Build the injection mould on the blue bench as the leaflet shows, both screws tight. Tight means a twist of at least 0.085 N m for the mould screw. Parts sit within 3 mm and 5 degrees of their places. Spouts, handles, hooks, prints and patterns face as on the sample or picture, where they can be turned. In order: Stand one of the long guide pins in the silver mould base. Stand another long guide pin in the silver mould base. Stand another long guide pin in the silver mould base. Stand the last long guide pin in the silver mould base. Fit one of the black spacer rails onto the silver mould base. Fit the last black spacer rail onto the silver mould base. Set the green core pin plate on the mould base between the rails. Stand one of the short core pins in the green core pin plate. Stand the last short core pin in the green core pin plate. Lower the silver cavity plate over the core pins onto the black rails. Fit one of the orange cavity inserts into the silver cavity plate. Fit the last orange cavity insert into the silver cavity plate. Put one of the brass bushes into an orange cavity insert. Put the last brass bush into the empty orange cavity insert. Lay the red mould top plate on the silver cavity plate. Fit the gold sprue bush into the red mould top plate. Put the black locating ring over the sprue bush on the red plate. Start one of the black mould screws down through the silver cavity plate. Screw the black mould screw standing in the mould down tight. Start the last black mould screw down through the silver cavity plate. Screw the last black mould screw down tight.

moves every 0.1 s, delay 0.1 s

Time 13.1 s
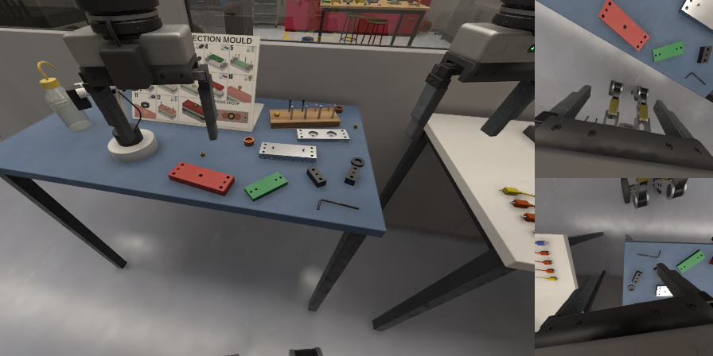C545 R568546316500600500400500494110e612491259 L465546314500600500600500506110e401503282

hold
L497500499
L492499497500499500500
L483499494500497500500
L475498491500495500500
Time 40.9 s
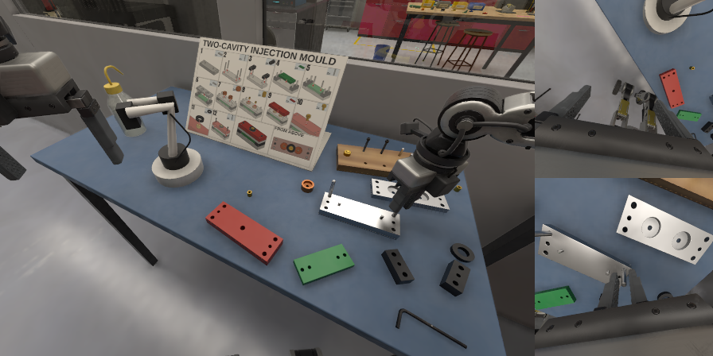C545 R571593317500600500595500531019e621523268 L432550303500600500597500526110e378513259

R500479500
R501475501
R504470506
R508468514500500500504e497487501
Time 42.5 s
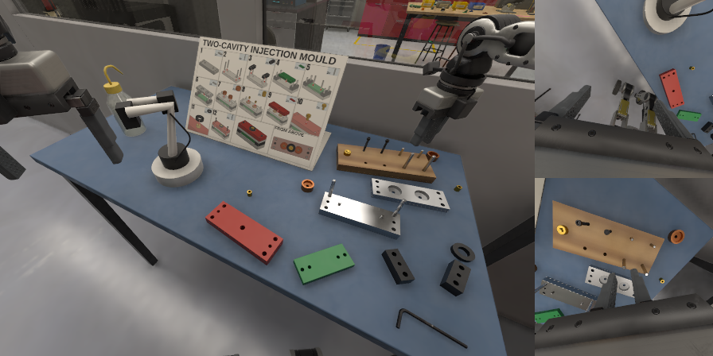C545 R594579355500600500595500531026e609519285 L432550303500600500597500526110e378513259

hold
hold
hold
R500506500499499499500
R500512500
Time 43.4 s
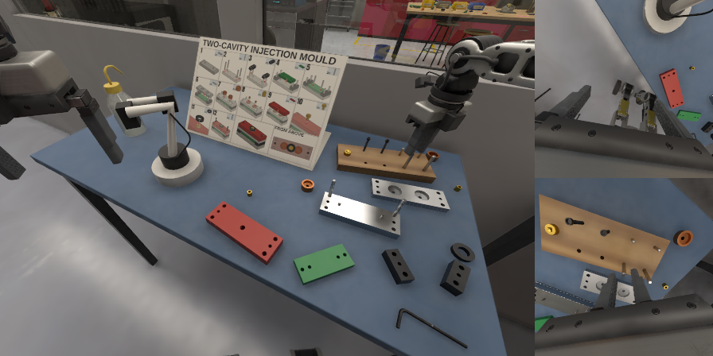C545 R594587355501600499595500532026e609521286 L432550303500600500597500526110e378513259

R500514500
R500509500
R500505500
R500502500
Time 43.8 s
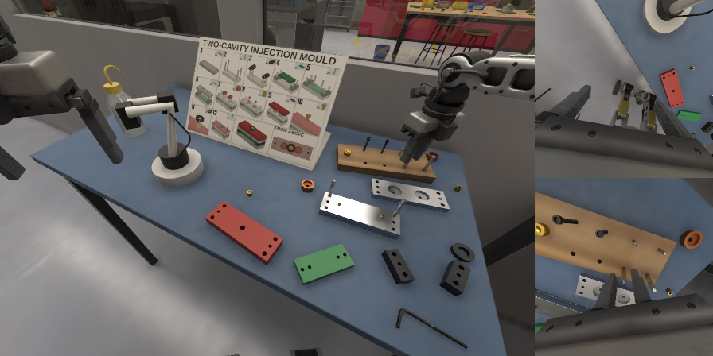C545 R594592355501600499595500532026e608523287 L432550303500600500597500526110e378513259

hold
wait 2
R500500500500500500475
hold
hold
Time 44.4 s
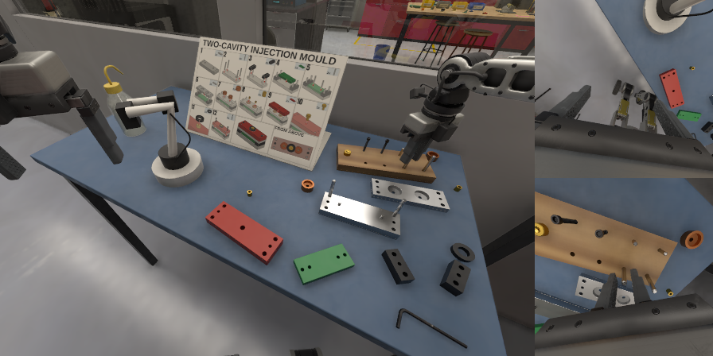C545 R594592355501600499595500532011e608523287 L432550303500600500597500526110e378513259

hold
R500496500
R500489500
R500481500
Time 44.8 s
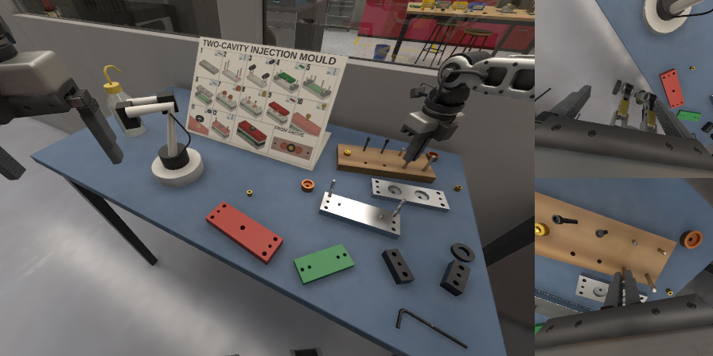C545 R594591355501600499595500532006e608523286 L432550303500600500597500526110e378513259

R499476499
R491476495500501500500
R477481488
R464490481500502500500
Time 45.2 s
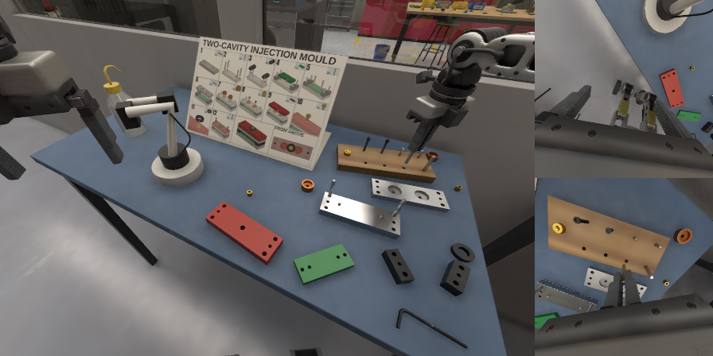C545 R591582354501600500595500531006e609519285 L432550303500600500597500526110e378513259

R456498476500502500500
R453504474500502500500
R452505473499502501500e497493501
R452505473499502501500
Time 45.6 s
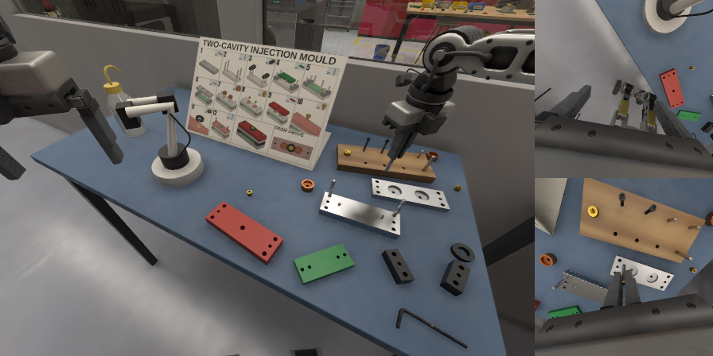C545 R572581344501600500596499528006e610517283 L432550303500600500597500526110e378513259

R452504472500503501500
R452504472
R452504473499501500500
R455504475499499500500
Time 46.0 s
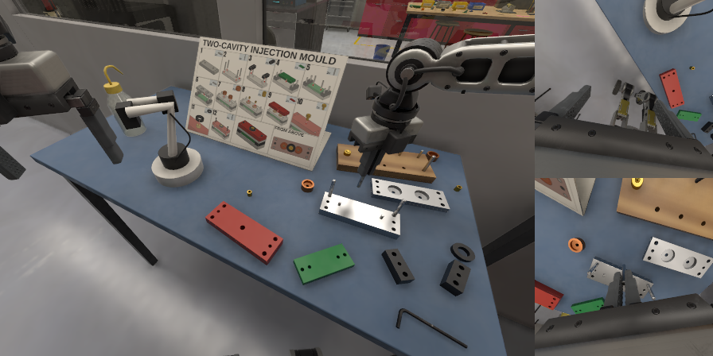C545 R551583332500600500597500525006e607515286 L432550303500600500597500526110e378513259

R460504479500497500500
R469503484500496501500
R479502489499496501500e488495508
R489501494
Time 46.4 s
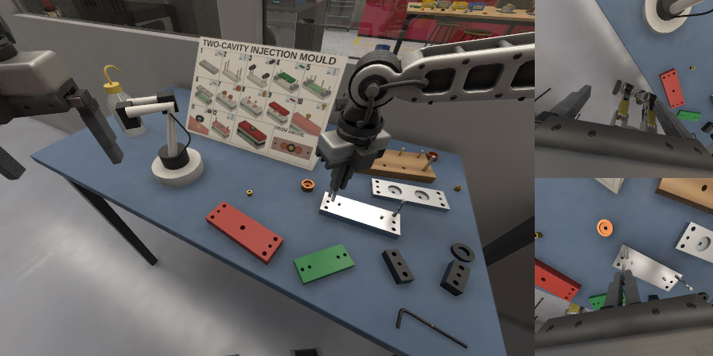C545 R536584324500600499596500529006e599513292 L432550303500600500597500526110e379513259

R496500498500499500500
hold
hold
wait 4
R499505500
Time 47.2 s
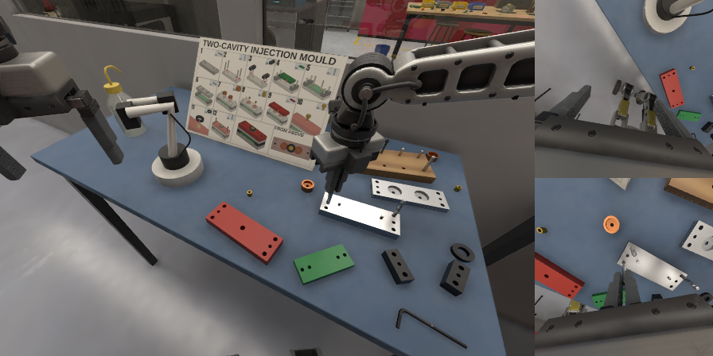C545 R534585323500600499595500531006e597512293 L432550303500600500597500526110e378513259

R499510501
R500511501
R500509500
R500508500
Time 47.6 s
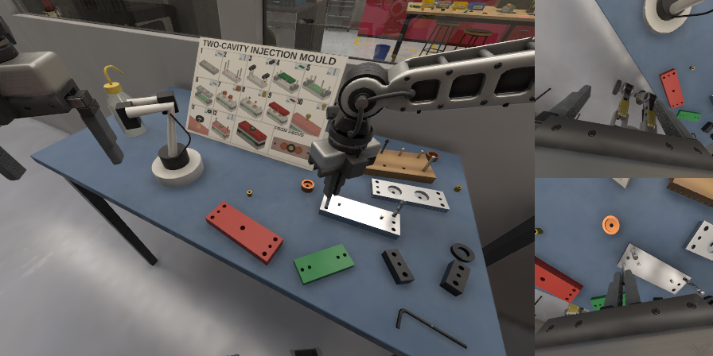C545 R534588323500600499595500531006e597513294 L432550303500600500597500526110e378513259

R500509500
R500510500
R500512500
R500513500
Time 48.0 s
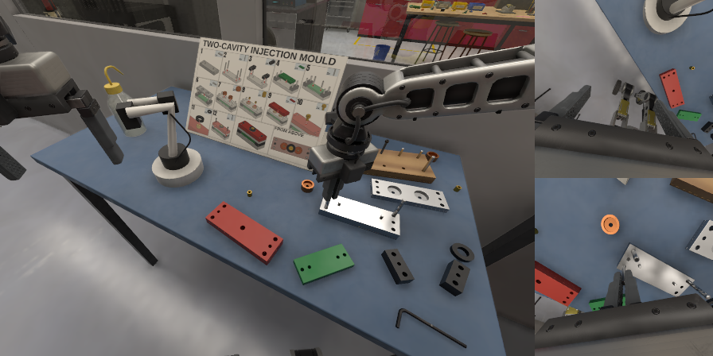C545 R534591323501600499595500531006e597515295 L432550303500600500597500526110e378513259

R500514500
R500514500
R500517500
R500521500
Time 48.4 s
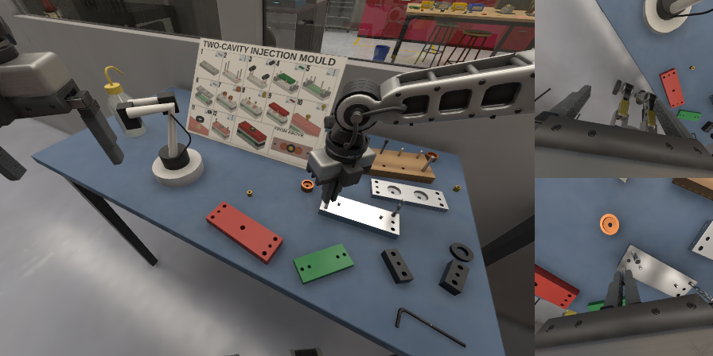C545 R534593323501600500595500531007e596516296 L432550303500600500597500526110e378513259

R500523500
hold
hold
hold
R501515499
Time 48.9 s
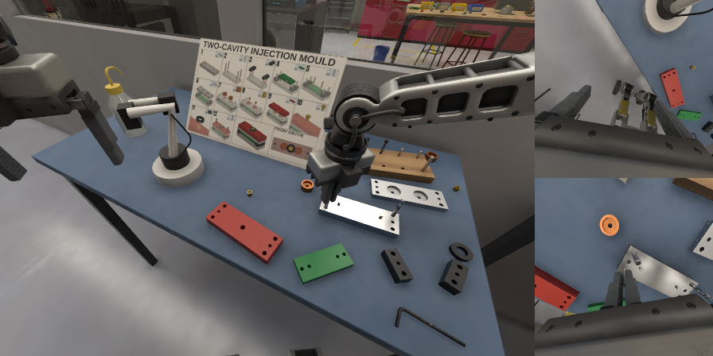C545 R534594324501600500595499531006e596517297 L432551303500600500597500526110e378513260

R501509499
R500504499
R500499499
R500498499
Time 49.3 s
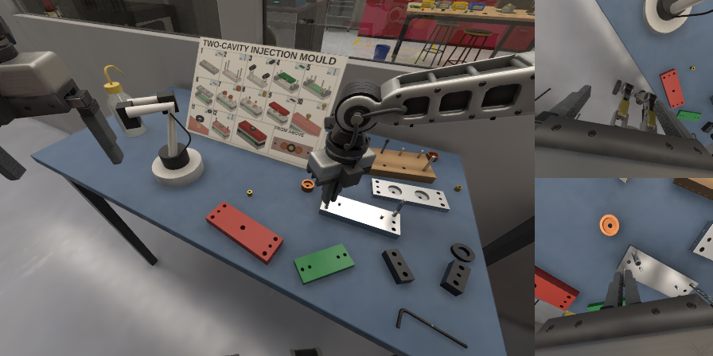C545 R534593323500600500595500531006e596516295 L432550303500600500597500526110e378513259

hold
hold
hold
R500498500500500500512
hold
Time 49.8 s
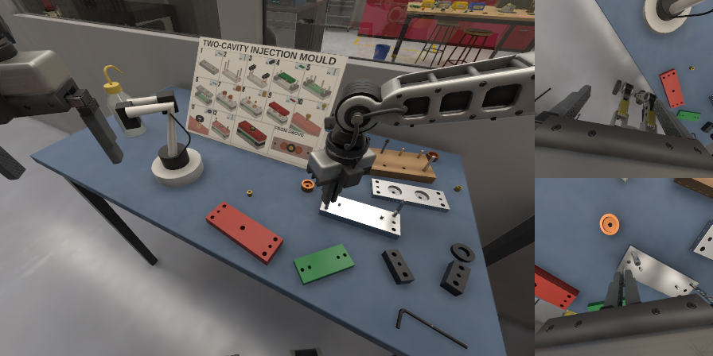C545 R534593323500600499595500531006e597516295 L432550303500600500597500526110e378513259

hold
hold
R500500500
R500494500
R500487500
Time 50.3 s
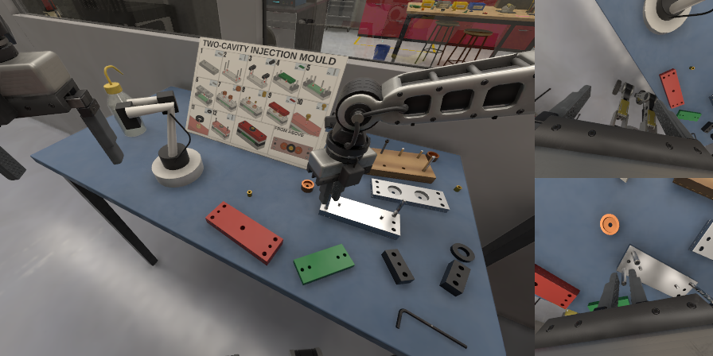C545 R534593323500600499595500531018e597516295 L432550303500600500597500525110e378513259

R500481500
R502476500
R508472504e506487491
R517471507
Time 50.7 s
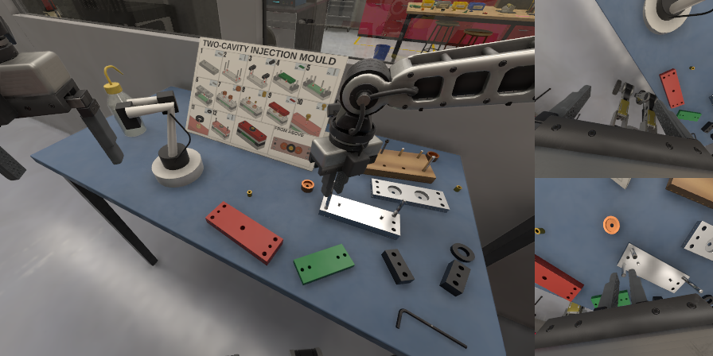C545 R534585323500600499595500531018e598513294 L432550303500600500597500526110e378513259

R531478513
R541488518500500500504
R547495520
R548498520
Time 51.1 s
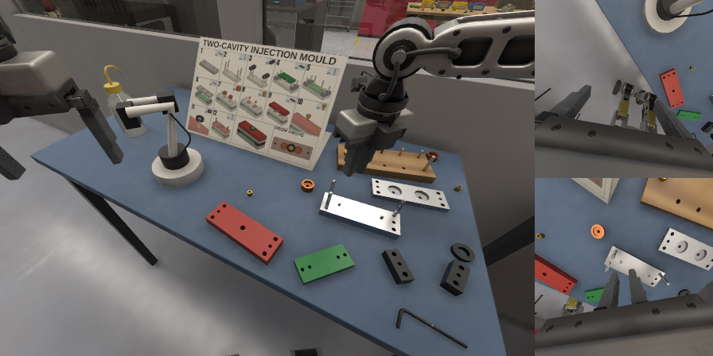C545 R546575328500600499595500531022e604511287 L432550303500600500597500526110e378513259

R548499519
R547499520500500500503e512504487
R547499520
R547498520
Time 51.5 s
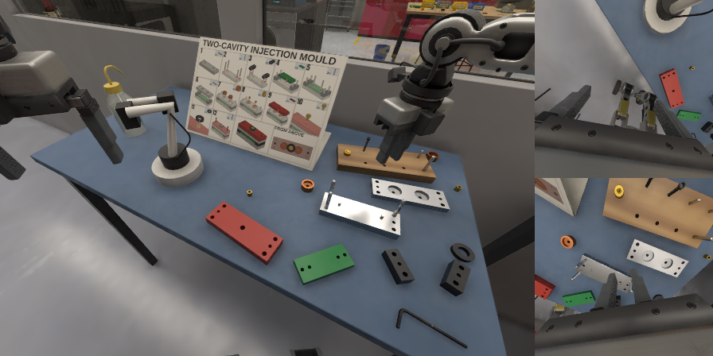C545 R567575336500600499595501531025e612514281 L432550303500600500597500526110e378513259

R548498520
R548498520
R547499520501500499500
R545501519
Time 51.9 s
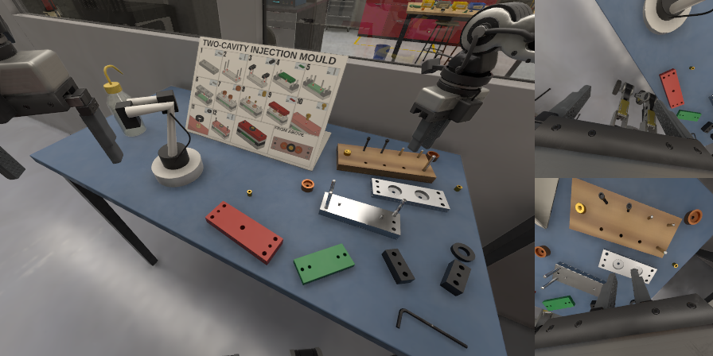C545 R587574345499600499595501531025e614517278 L432550303500600500597500526110e378513259

R538506517
R529511513
R517512508e497502504
R508511503
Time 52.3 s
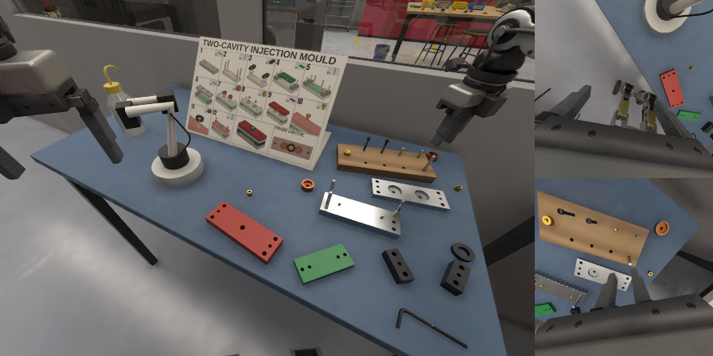C545 R604576352500600500595500531025e613519280 L432550303500600500597500526110e378513259

R502507501
hold
hold
hold
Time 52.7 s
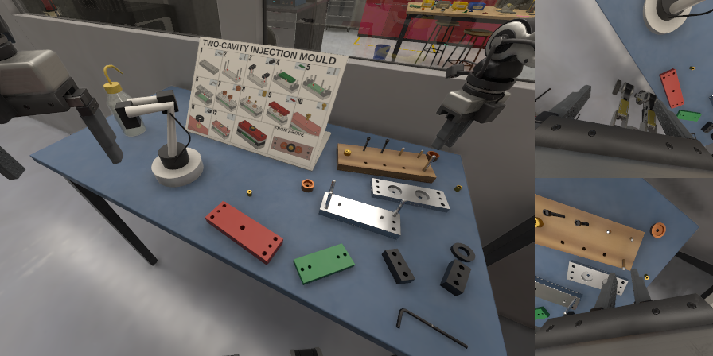C545 R606579353500600500595500531025e613519281 L432550303500600500597500526110e378513259

hold
R500505500
R500512500
R500517499
R500519499
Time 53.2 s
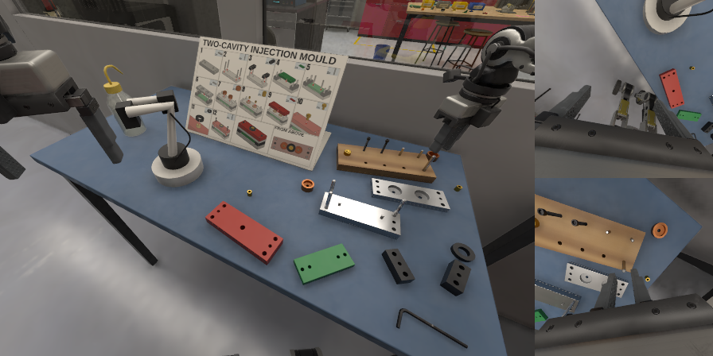C545 R606582353500600500595500531025e613520281 L432550303500600500597500526110e378513259

R500519500
R500517500
R500514500
R500509500
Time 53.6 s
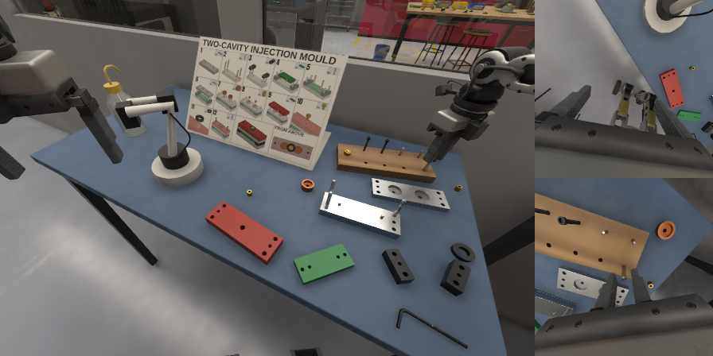C545 R606590353500600500595500531025e613523282 L432550303500600500597500526110e378513259

R500505500
hold
hold
hold
R500500500500500500475
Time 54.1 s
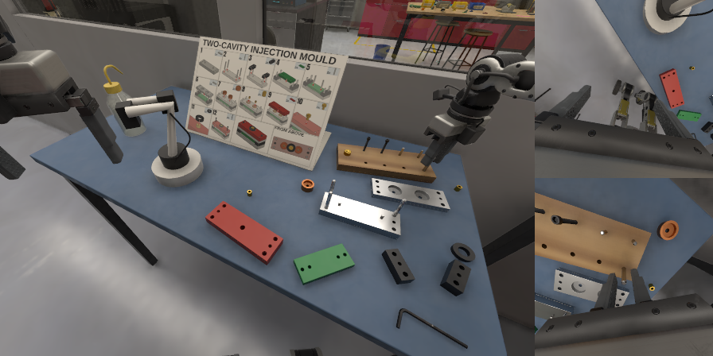C545 R606592353500600500595500531025e613524282 L432550303500600500597500526110e378513259

hold
hold
hold
R500496500
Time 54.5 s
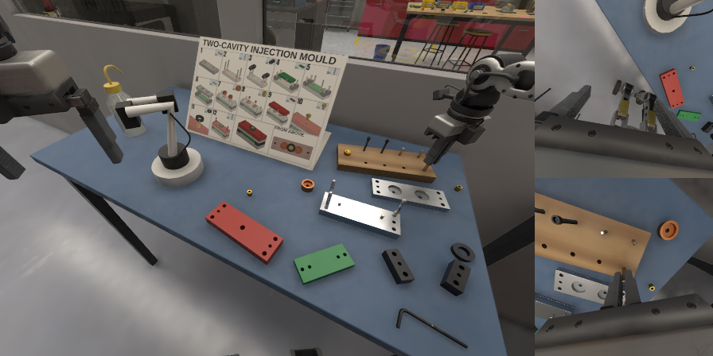C545 R606592353500600500595500531006e613524282 L432550303500600500597500526110e378513259

R500490500
R500483500
R500478500
R495477495
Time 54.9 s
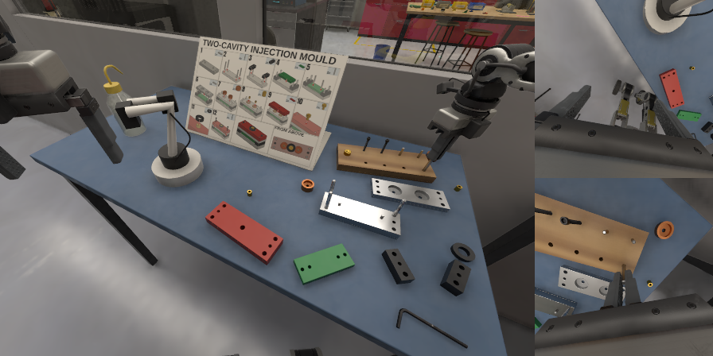C545 R606587352500600500595500531006e613523281 L432550303500600500597500526110e378513259

R488480485500501500500
R481488474500502500500
R475498465500503500500e515497477
R471504460499504501500
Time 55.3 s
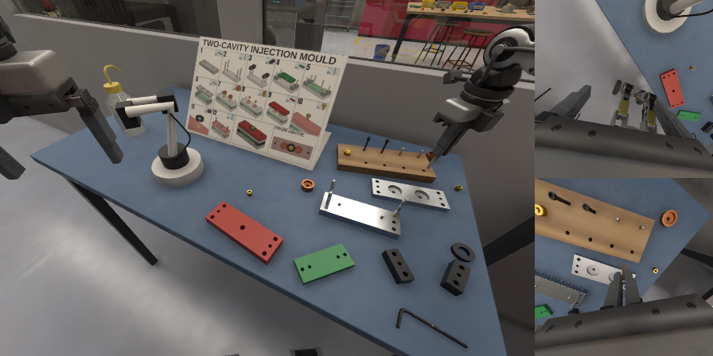C545 R600580345501600501596499529006e616520276 L432550303500600500597500526110e378513259

R470505459499505501500
R471504458499505500500
R472502457500505500500
R470501459
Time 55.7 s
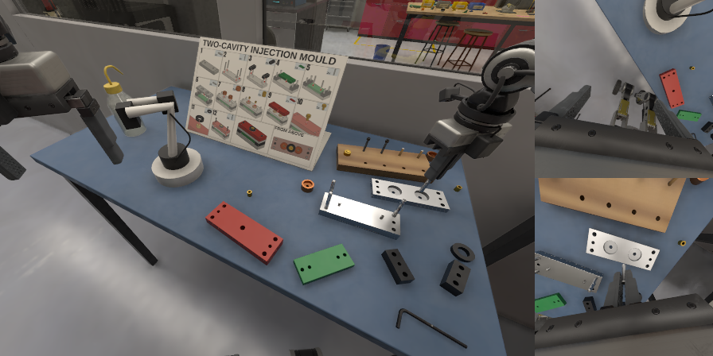C545 R587582327501600500597499523006e622522266 L432550303500600500597500526110e378513259

R468502462
R467503468499497501500
R469505476499493501500
R474505485499492500500
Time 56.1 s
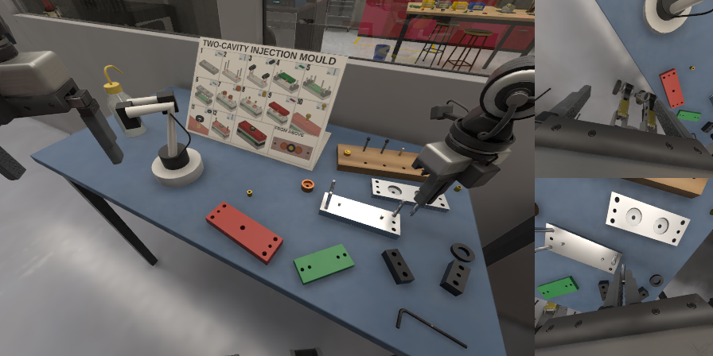C545 R574583312500600501597500524006e625524260 L432550303500600500597500526110e378513259

R482505491499494500500
R490503495
R496501498500499501500
hold
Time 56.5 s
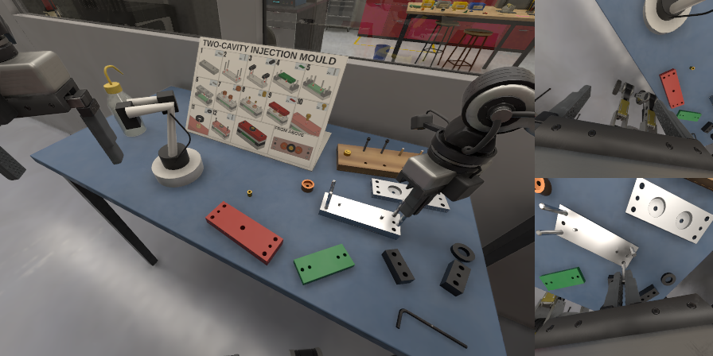C545 R567584308500600500595500531006e623523264 L432550303500600500597500526110e378513259

hold
hold
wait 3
R500506500500500499500e500498501
R500511500e499497502
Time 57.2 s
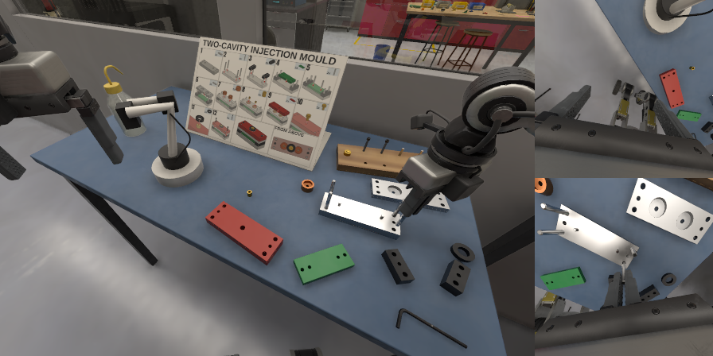C545 R567585308500600500595500531006e623523264 L432550303500600500597500526110e378513259

R500510500
R500508500
R500508499
R500508500
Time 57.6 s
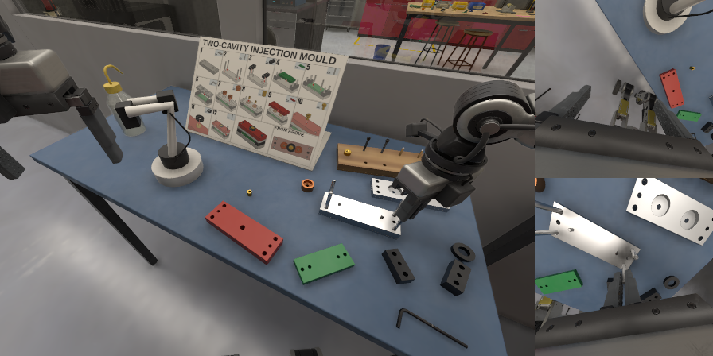C545 R567589308500600500595500531006e623523264 L432550303500600500597500526110e378513259

R501510500
R501512500
R501514500
R501516500
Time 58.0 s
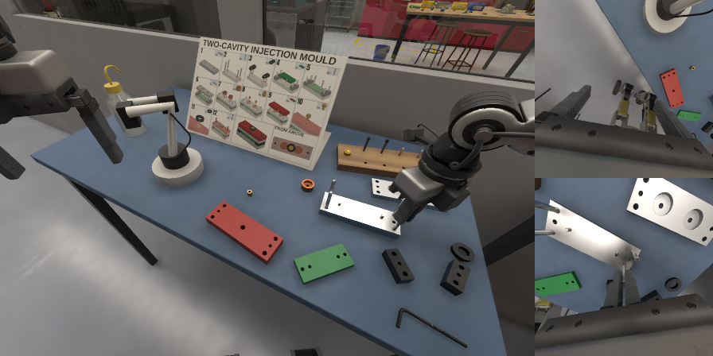C545 R567591309501600500595499531006e623523265 L432550303500600500597500525110e379513259

R501516500
R501517500
R501521500
R501522499
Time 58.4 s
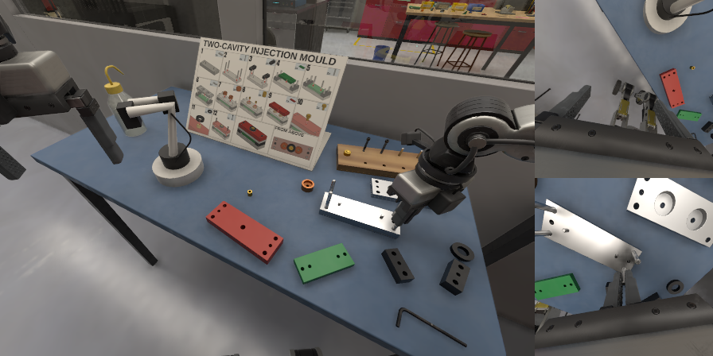C545 R567593309500600501595499531007e623524266 L433550303500600500597500526110e379513259

hold
hold
R501515499
R501509499
R501504499
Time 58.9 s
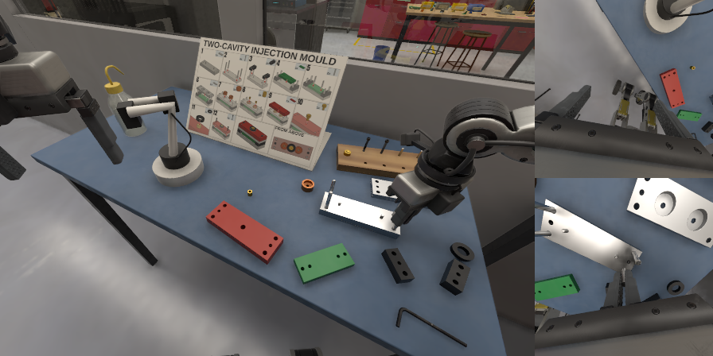C545 R567593309501600501595499531006e623524266 L433550303500600500597500526110e379513259

R501499499
hold
hold
hold
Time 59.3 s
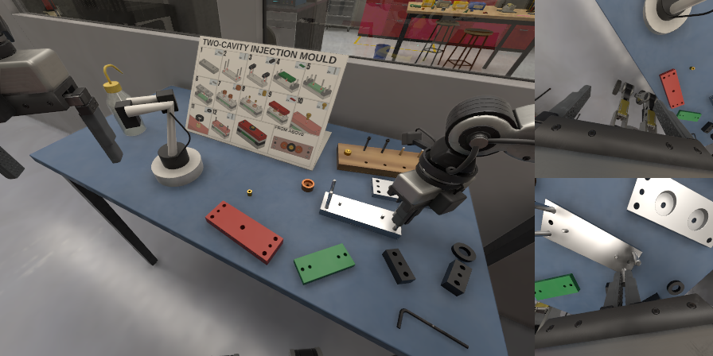C545 R567593308500600500595500531006e623524265 L432550303500600500597500526110e378513259

hold
R500499499500500500512
R501500499
hold
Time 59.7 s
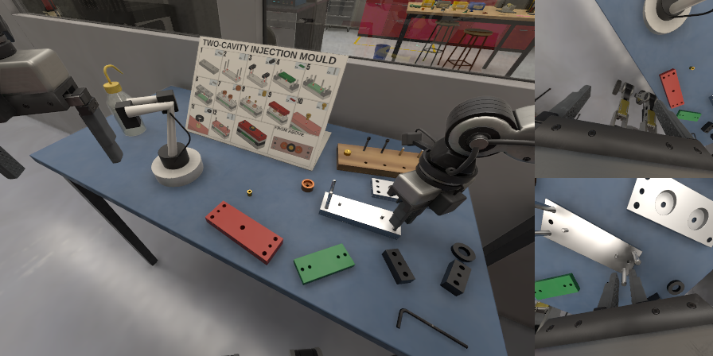C545 R567593308500600500595500531018e623524265 L432550303500600500597500525110e379513259

R500501500
hold
hold
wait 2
R500495500
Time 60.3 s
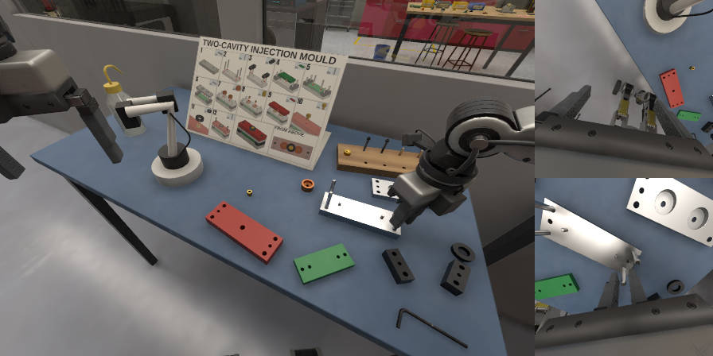C545 R567593308500600500595500531018e623524265 L432550303500600500597500526110e378513259

R500489500
R500483500
R500480501
R501479505
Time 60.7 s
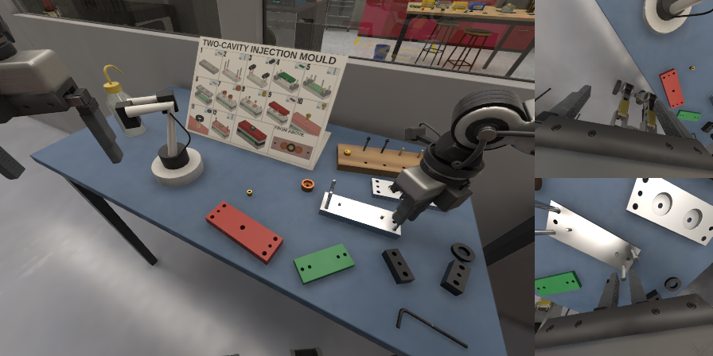C545 R567589308500600500595500531018e623524264 L432550303500600500597500526110e378513259

R503481510
R506492516
R508504520499499500500e495494509
R507508517e496496508
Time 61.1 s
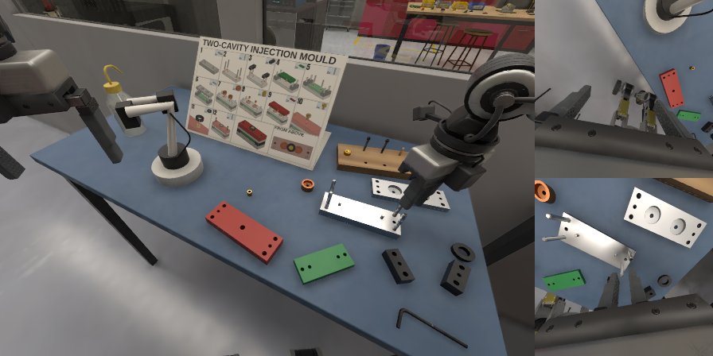C545 R568582312500600500595500531018e623522265 L432550303500600500597500526110e379513259

R505506510500500499500
R502508504
R501511501
R500513500
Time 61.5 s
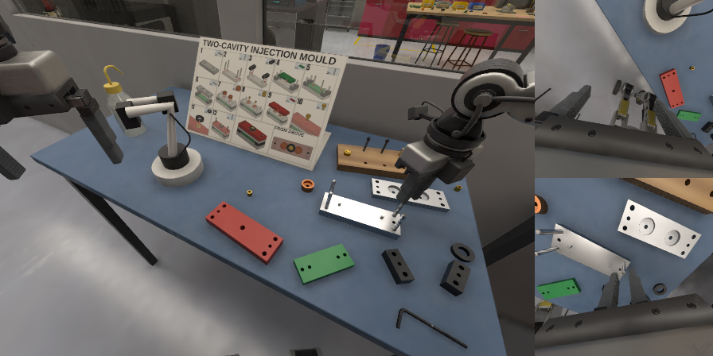C545 R571585317501600499595499532018e621521267 L432550303500600500597500526110e378513259

R500514500
R500512500
R500509500
R500505500
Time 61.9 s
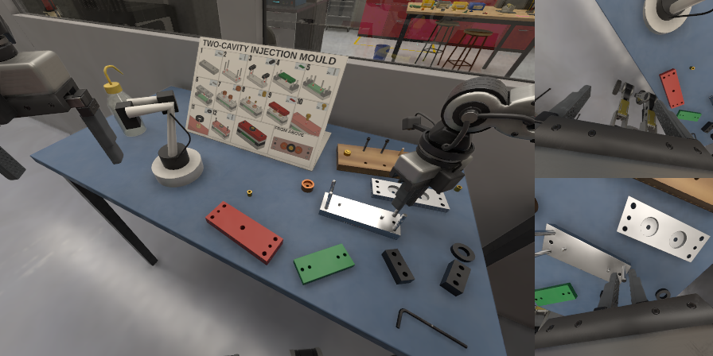C545 R571591317501600499595499532018e621523268 L432550303500600500597500526110e378513259

hold
hold
R500500500500500500482
hold
hold
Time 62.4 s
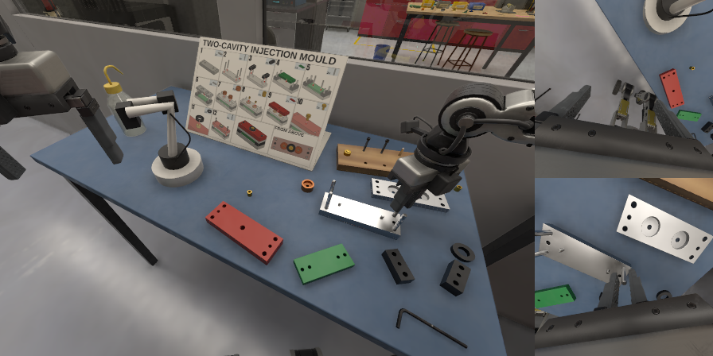C545 R571592317501600500595499532018e621523268 L432550303500600500597500526110e378513259

hold
hold
hold
R500498500
R500497500
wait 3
R500501500
R500505500
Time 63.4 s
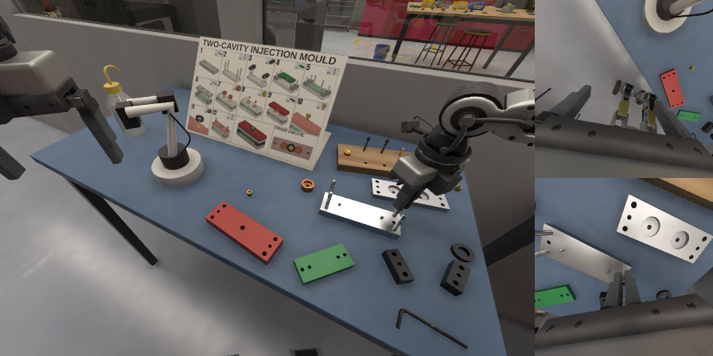C545 R571592317501600499595499532006e621523268 L432550303500600500597500526110e378513259

R500508500
R500512500
R500513500
R500517500
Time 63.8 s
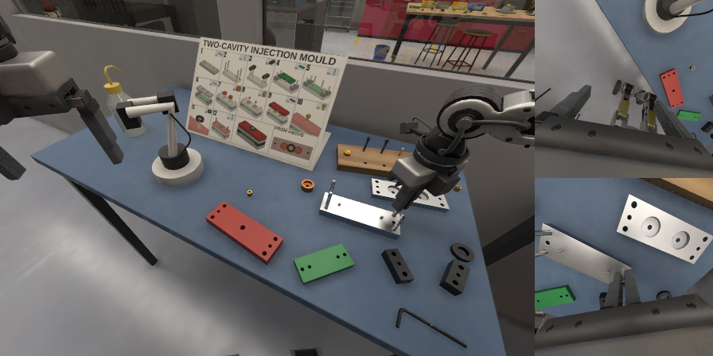C545 R571593318501600500595499532006e621523269 L432550303500600500597500525110e379513259

R500520500
R501522499
R501520499499501501500
hold
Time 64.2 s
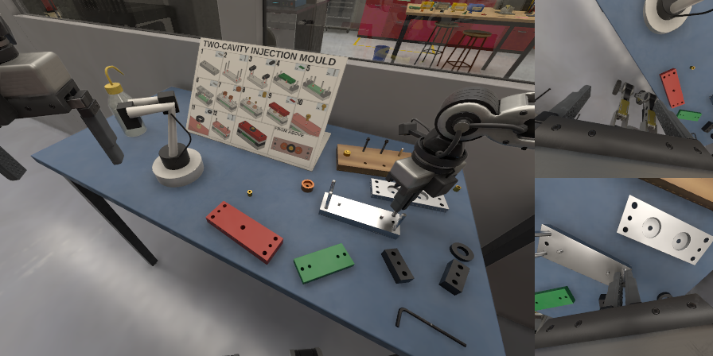C545 R571593318501600501595499532007e621524270 L433550303500600500597500526110e379513260

hold
R501514499
R501509499
R501503499
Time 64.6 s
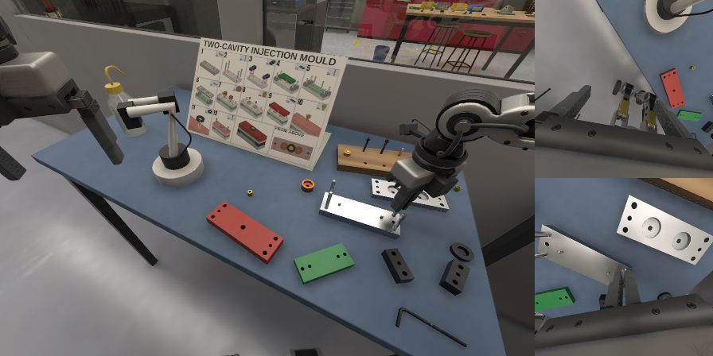C545 R571593318501600501595499531006e622524269 L432550303500600500597500526110e379513259

R500499499
R500498499
hold
hold
